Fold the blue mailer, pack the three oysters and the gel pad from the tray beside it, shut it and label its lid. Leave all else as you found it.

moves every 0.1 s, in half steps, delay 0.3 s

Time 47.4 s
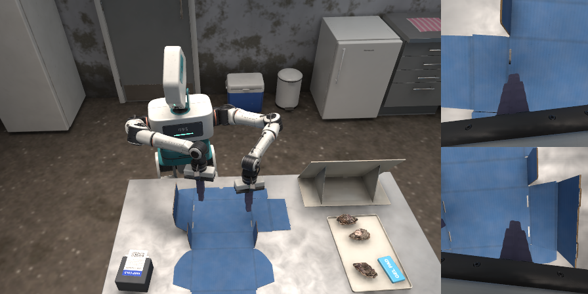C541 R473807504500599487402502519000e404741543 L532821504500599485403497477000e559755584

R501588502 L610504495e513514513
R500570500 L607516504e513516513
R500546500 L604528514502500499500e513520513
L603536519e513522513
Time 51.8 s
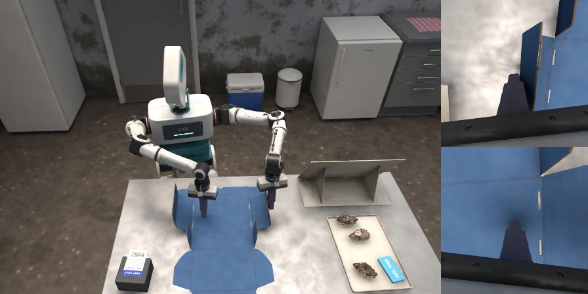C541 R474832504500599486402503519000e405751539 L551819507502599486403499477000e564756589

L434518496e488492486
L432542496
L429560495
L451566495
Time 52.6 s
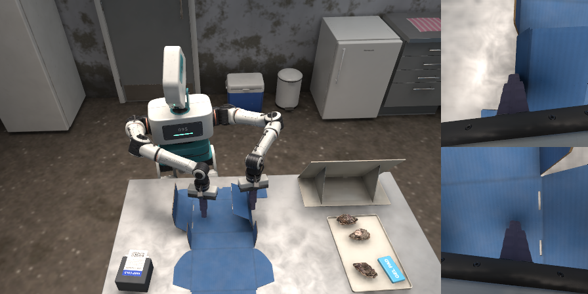C541 R474832504501599486402503519000e405751539 L533821506501599486403498478000e560755585

R478450617503492501500 L579500541500502500500
R470476630503492501500e464446518 L550512565502506499500
R453498615504492502500e457456515 L527520588503506498500
R430504589504494502500 L511524604503506498500
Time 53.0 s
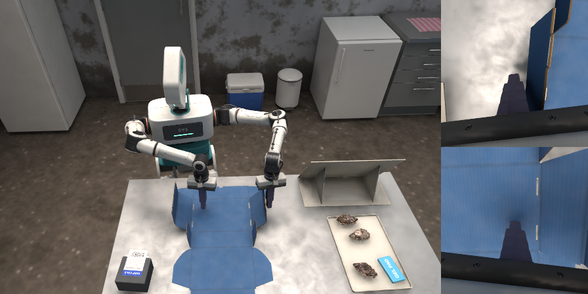C541 R472825520501599487401502514000e399742541 L554821512500599486402497478000e568758595

R400506549 L503526607504508499500
R374510514 L501526601504508499500
R358512495e363500512 L501514562
R363512492e367508521 L500504522
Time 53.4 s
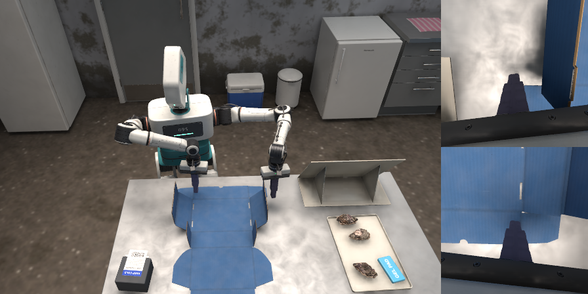C541 R457826539501599488401502510000e385735543 L558826533500599488401498484000e576763614

R413508494e418508518
R467504498
hold
R499500498501500502500
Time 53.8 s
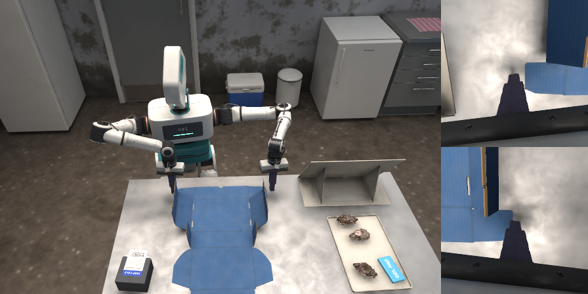C541 R431828538501599489401503510000e360736546 L557828541500599489401499486000e577766621

hold
hold
hold
hold
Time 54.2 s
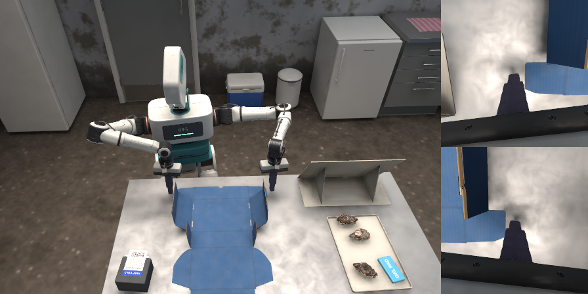C541 R431828538500599490401502510000e359736546 L558828541500599489401498485000e577766621

R500498500
hold
R500498500
hold
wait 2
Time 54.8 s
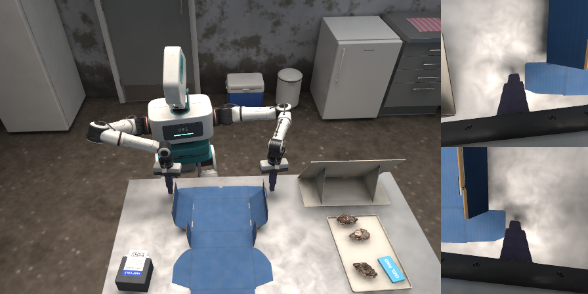C541 R431828538500599490401501510000e359736546 L558828541500599489401498485000e577766621

R500520510 L495520506
R503536515 L488536511500502500500
R512528511 L481528508
R522506504 L475506503e498492494
R520490501 L480488499
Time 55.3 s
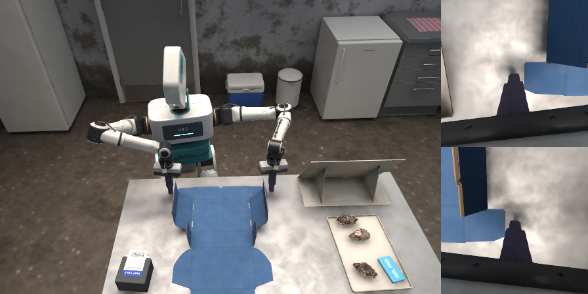C541 R431833540500599490401501510000e361737545 L556833542500599489401498486000e578767622

R512474499 L490472500
R516460499 L486460500
R521454498 L480458499
R526454499 L476458500
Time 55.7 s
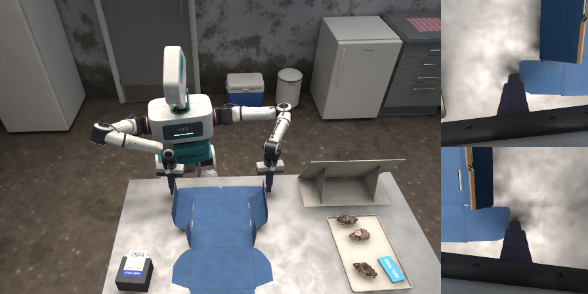C541 R433830541499599490401500510000e364736544 L554830543501599489401500486000e577766621

R532458500e515480511 L470458499
R539460500 L463462499
R536466500 L466470499
R502490499 L500492500
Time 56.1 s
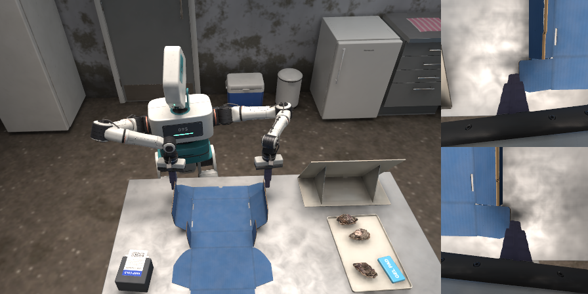C541 R436821541498599490401499510000e365732547 L550820543501599489401500486000e577763619

R463518499 L539520500
R448546499 L553548500e507518524
R456566499 L544566501
R477566499 L524564500
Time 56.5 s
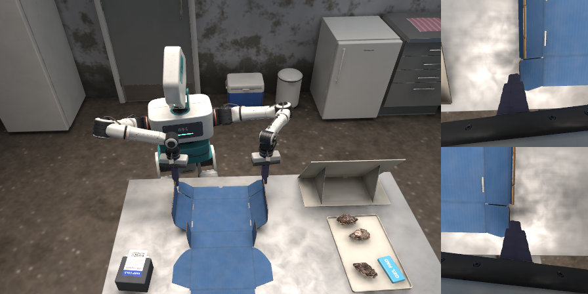C541 R436818540500599490401501510000e363732548 L551818542500599489401499486000e577763619

R497552499e511514488 L504552499
R514528500 L486528500
R524504500 L473504499
R524480500 L477480499
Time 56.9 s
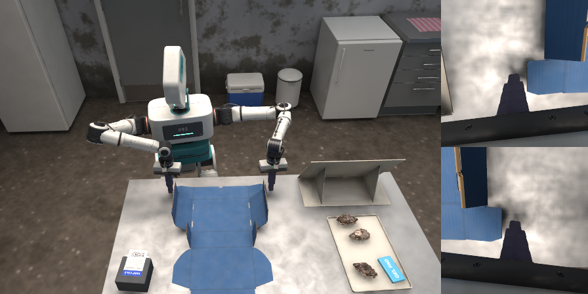C541 R431831540501599490401502510000e360737545 L557831543500599489401498486000e578767622

R518466502 L483466500
R520458501 L479460502
R526458499 L474458501
R542458501 L460458498
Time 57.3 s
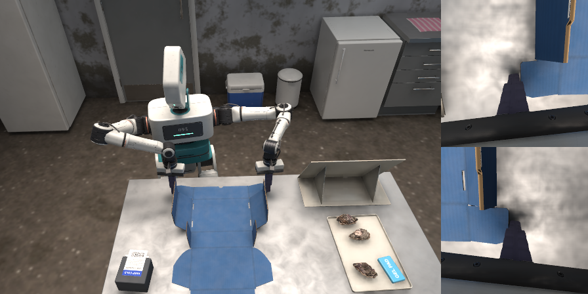C541 R436827541500599490401501510000e364736545 L551827543500599489401499486000e577766620

R556458500 L443460498e489468473
R569468501e564482502 L431468499
R575482500e573488501 L427480499
R575498500 L424498499
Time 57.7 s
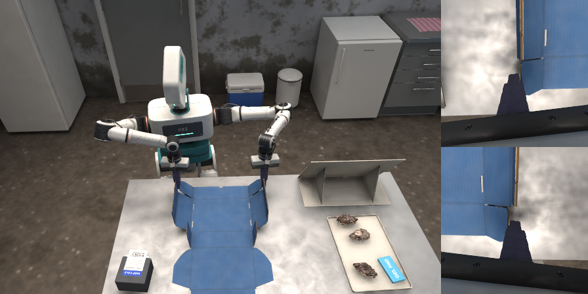C541 R445818541500599490401501510000e371732545 L541818542500599489401499486000e576761617

R573514501 L427514499
R565534499 L436534498
R553550500 L448550499
R534560501 L464562500
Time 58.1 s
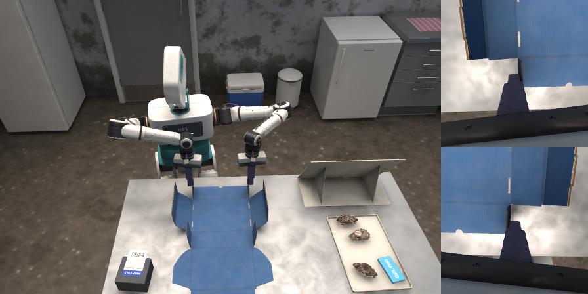C541 R460818541500599490401501510000e387732545 L527818542501599489401499486000e573756609

R521548498499502498510 L478552500
R514468485502514496500e503488508 L487488499
R514390471505528494531 L489422502
R510408454508544490500 L482406517500502500500e490462507
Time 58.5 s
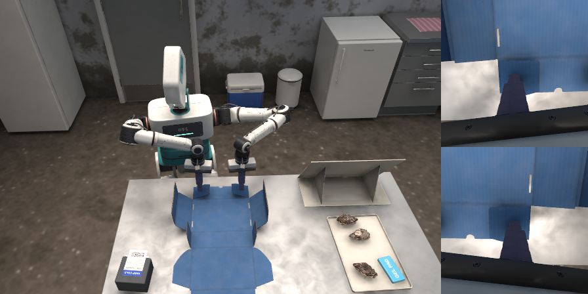C541 R468829541500599490401501511000e397738543 L519829542500599489401499486000e571758603

R507472439511558488538 L469430533502506499500e493466507
R506510428513566487500 L450466558504512499500e492476503
R505516426513566487522 L433496575504516499500e491478497
R504516427513566487500 L418510568502514499500e479474476
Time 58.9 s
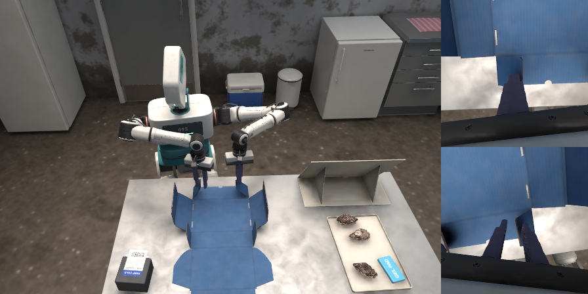C541 R471814529505600496412506547052e394734544 L513812547500599489401499489000e569751604

R506516428511566485521 L406514550502508499500
R507518425511564485500 L394514529503504501500
R507524425511566485507 L385514513
R506546423513572487500 L381514504e406458416
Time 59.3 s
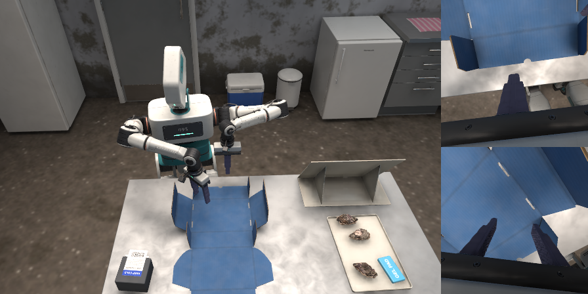C541 R472817515514599501442507581093e393740541 L497814559501600491400501497000e564745598

R505568429513572491500 L381512499e396462423
R504566456508546494500 L381508489e392472431
R501550484 L390504481
R500526500 L429502485
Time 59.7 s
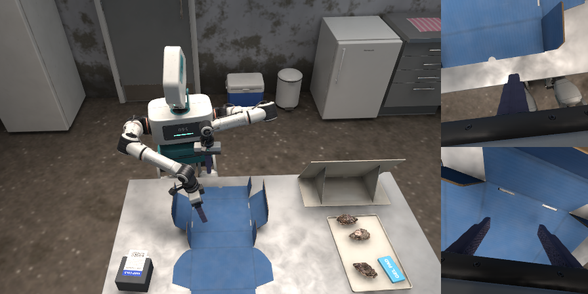C541 R473827499523597502491500600100e394749537 L472816561501600491400501498000e544736580

hold
L497502495
hold
L498502494
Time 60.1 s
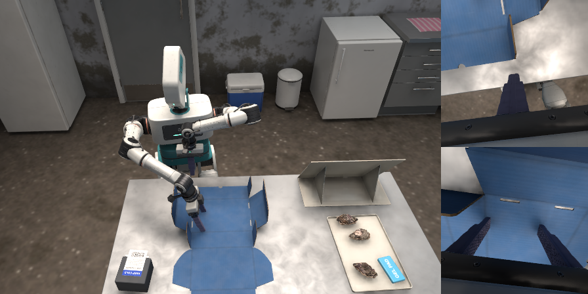C541 R473831497525597500499500600100e394752536 L457817559501600491400501498000e530734572

L499512477
L496522459500498500500
L497522461
L500512471498500501500
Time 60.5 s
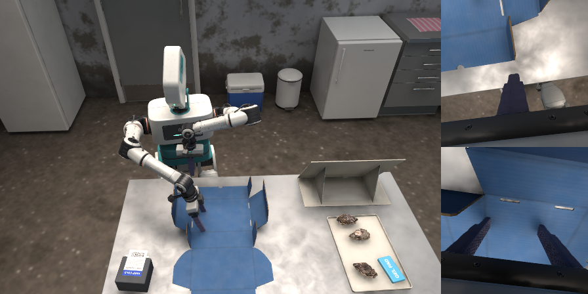C541 R473831497525597500499500600100e394752536 L457818557500600491400500498000e530735571

L501494473491500501500
L501478470483500500500
L501470463477500499500
L502472457476500500500e498472518
